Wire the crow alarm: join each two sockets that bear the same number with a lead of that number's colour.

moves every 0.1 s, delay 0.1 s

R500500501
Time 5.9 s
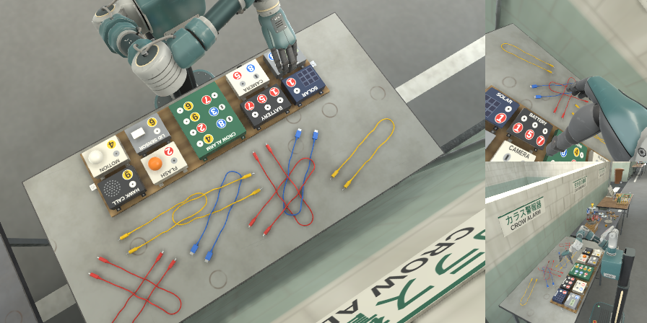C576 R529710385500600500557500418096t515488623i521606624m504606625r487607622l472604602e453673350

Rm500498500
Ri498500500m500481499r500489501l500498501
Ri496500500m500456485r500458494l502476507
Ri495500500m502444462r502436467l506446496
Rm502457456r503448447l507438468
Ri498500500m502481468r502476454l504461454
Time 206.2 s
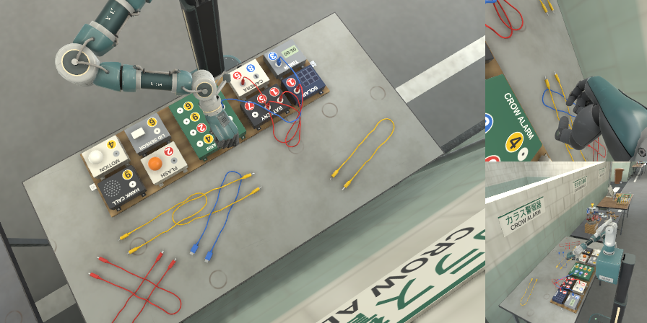C576 R486761332476594475578503437011t517528606i518565608m506544575r490540566l478539559e399692362

R518516476511519485500
R518519477511518483500e513509495
R518522478510517481500
R517525479510515480500
R514529482509513479500
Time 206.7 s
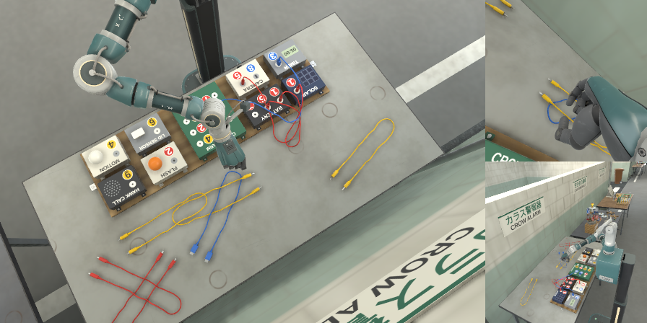C576 R497771320499600502551502414011t517528606i518565608m506544575r490540566l478539559e407697358

R513532485508512477500
R510533489507509477500
R507532493506507478500
R504527497504504484500
R502520501502502491500
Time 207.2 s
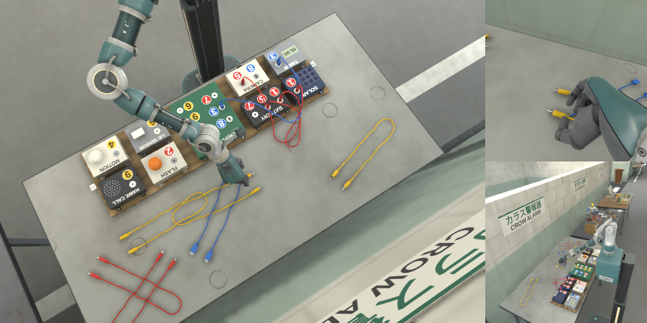C576 R505788312540591515533501406011t517528606i518565608m506544575r490540566l478539559e409709361

R501510501
R500504502500500499500
hold
hold
hold
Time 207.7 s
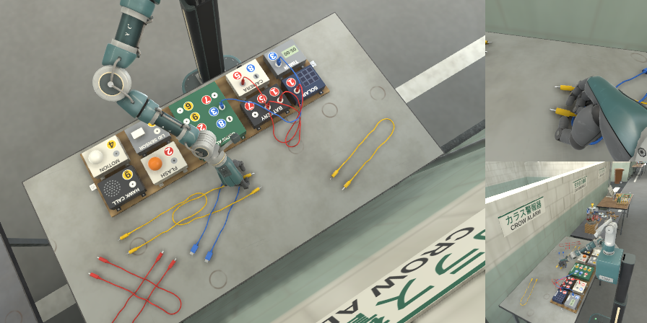C576 R506793312548586516532500405011t517528606i518565608m506544575r490540566l478539559e410713362

R501500500500498500500
R502502498500495500500
R503502496499494500500
R502502497499495501500
R500503499
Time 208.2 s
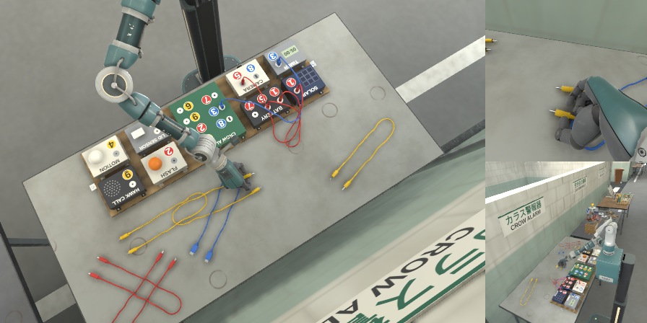C576 R507794310546587519538500407011t517528606i518565608m506544575r490540566l478539559e413711360

R500504501
R500505502
R501505502
R500505502
R500505502
